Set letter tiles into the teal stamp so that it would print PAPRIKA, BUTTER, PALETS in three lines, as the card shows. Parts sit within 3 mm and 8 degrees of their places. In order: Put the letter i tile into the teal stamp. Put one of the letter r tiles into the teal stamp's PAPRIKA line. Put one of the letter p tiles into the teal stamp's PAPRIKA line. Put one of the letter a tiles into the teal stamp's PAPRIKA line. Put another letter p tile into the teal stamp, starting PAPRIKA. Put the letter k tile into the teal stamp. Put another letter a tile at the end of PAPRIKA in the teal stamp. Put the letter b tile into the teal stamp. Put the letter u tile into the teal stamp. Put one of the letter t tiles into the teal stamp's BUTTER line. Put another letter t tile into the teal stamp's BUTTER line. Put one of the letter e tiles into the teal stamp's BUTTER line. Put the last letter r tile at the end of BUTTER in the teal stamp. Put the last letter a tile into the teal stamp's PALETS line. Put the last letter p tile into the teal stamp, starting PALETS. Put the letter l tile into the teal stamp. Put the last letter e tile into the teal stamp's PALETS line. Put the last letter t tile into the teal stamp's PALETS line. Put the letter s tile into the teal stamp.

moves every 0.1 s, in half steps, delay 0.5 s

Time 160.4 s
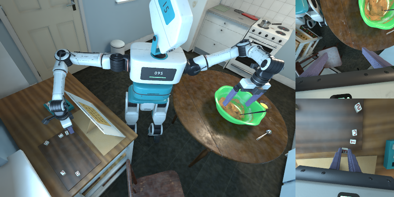C549 R399736368501600500445500584022e392644436 L641649375500600500600500508128e656601446

R429502588500558500500e519504556
R447504601502558501500e526500565
R467506611502558501500e533504572
R488508612502554501500e544502581
R505510606500546500500
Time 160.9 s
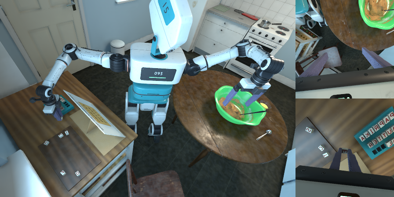C549 R374735389501600500500500600022e395647457 L641649376500600500600500507128e656601446

R511510582500532500500
R511508551502520501500
R506504525503510499500
hold
hold
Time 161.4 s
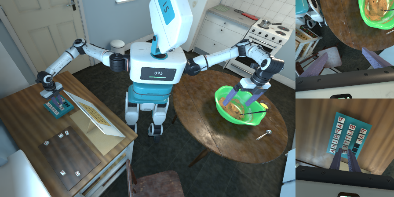C549 R364736419501600499551500586022e404648476 L641648376500600500600500508128e656601446

hold
R498512499
R498524499
R498524499e499516497
R500520500
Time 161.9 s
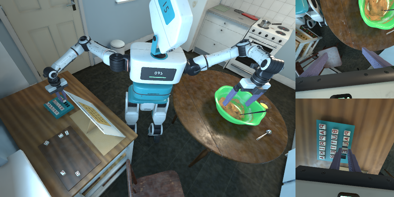C549 R366738429501600500563500578022e410646484 L641649376500600500600500508128e656601446

R502516501
R500516500
R500516500
hold
hold
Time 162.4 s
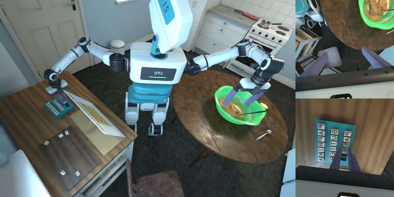C549 R366742428501600500563500578022e410648484 L641648376500600500600500507128e656601446

R500500500500500500500
hold
hold
hold
R500500500500500500510
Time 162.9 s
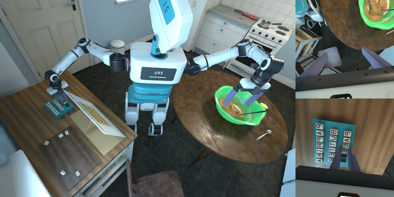C549 R366744429501600500563500578022e409649483 L641649376500600500600500507128e656601446

hold
hold
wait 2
R500488500
R499474497
R499470483499492502500
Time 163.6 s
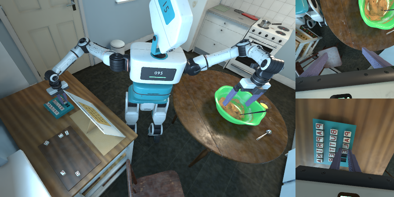C549 R366744429501600500563500578031e409649483 L641649376500600500600500508128e656601446

R500474462500480500500
R499482429500462500500e467502454
R499488398500446500500e458508434
R506492387500438500500e455504421
R515496387500436500500e460498419
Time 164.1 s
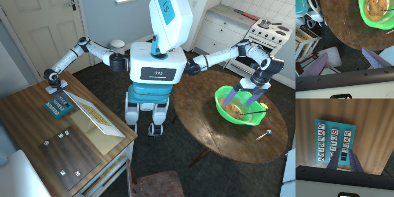C549 R366740428500600500562500578032e409648483 L641649376500600500600500508128e656601446

R527500395500436500500e469498425
R540502400500436500500e476498429
R554504404498436499500
R565508409498436499500
R570512421499442502500
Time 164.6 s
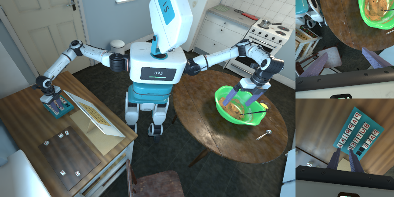C549 R367736404501600500521500598032e401647470 L641649376500600500600500507128e656601446

R567514433499448502500
R551514451498462499500
R533514469499476497500
R517508484498488499500
hold
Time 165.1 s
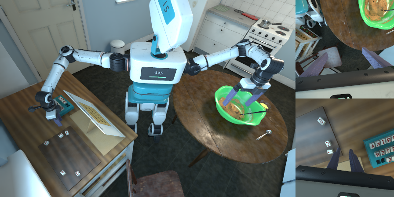C549 R380738377501600501460500592032e393646448 L641649376500600500600500508128e656601446

R500500500
hold
hold
R500512500
R500526500
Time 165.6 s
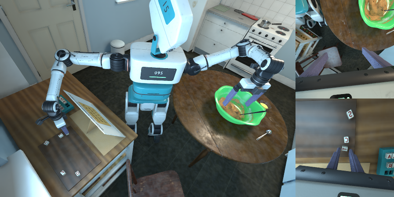C549 R390741367501600500438500578032e392644436 L641649375500600500600500507128e656601446

R500528500
R498522499500500500478
R500514500
R500508500
hold
hold
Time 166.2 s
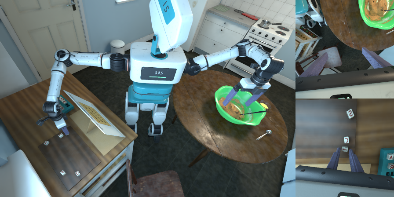C549 R390744367501600500438500578032e392644435 L641649376500600500600500508128e656601446

hold
hold
R500476500
R499454502500502500500e501506529
R492452516500510500500
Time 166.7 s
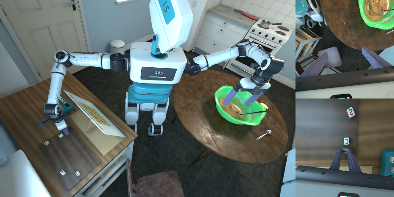C549 R390747367501600500438500578022e392644433 L641649376500600500600500507128e656601446

R482462533500522500500
R463474557501542498500
R447482575501558498500
R439490584502564501500e516510578
R436496585502564501500e518510570
R439500584500562500500e521510565
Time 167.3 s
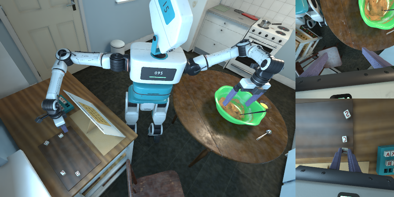C549 R389739370500600500442500582022e392645439 L641649376500600500600500507128e656601446

R446502589500562500500e524506564
R460504595502564501500e527502563
R477506599502562501500e534502568
R498508595502556501500e538500568
R515510587501550498500e542500566
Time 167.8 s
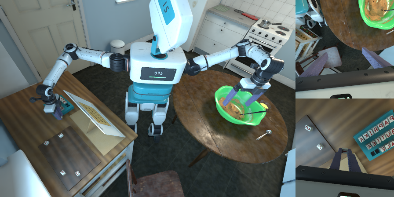C549 R374735391501600499495501600022e396647458 L641648376500600500600500507128e656601446

R517508564500536500500
R514508542500522500500
R506506520501510498500
R501502506
hold
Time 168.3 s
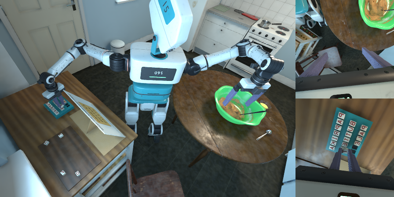C549 R368737417500600499550501587022e405648477 L641649376500600500600500508128e656601446

hold
R500512500
R500522500
R500524500
R500520500
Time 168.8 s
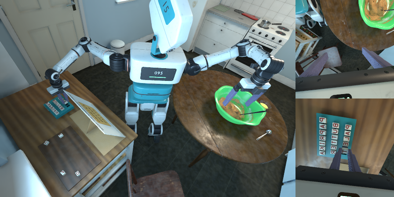C549 R370738425501600499563500578022e411648485 L641649376500600500600500508128e656601446

R500516500
R500512500
R500508500
hold
hold
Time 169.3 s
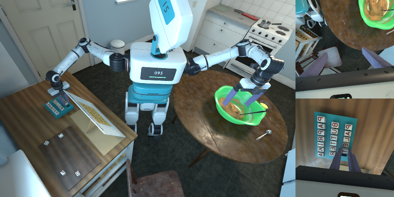C549 R370742425501600499562500578022e410649484 L641649376500600500600500507128e656601446

R500500500
hold
hold
hold
R500500500500500500510
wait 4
